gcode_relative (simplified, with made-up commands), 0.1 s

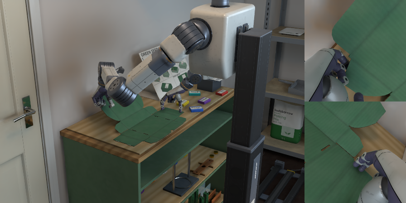R 400 -211 27, -1 17 -99, 96 27 3, 85, tips 15 -4 124, 24 97 125, 6 96 125, -10 40 66, -22 39 59. L 570 123 101, -36 6 -93, -91 17 37, 25, tips 16 -19 106, 16 -75 107, 6 -43 74, -10 -41 66, -21 -39 60. Base. Camera -678 1542 903, 53 -76 -38, -82 -57 0

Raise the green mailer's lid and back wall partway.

T1 G91 G1 X0.0 Y0.0 Z0.0 A0.0 B0.0 C0.0 S86.6
T2 G91 G1 X0.0 Y0.0 Z0.0 A0.0 B0.0 C0.0 S24.8
